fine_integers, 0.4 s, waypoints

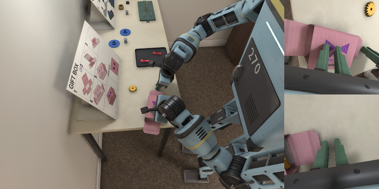R 378 -192 800, 27 -3 -96, -9 -100 1, 14. L 392 -22 843, 24 -43 -87, -9 -90 42, 13. Base. Camera 434 380 1574, 3 -55 -83, -100 -6 1
37807,-19161,80021,30926,-1381,4221,1400,39226,-2159,84341,26778,-530,3595,1269,0,0,0

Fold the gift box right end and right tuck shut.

37583,-18840,79578,30946,-1574,4294,1399,39233,-2164,83845,26808,-535,3520,1322,7,14,4
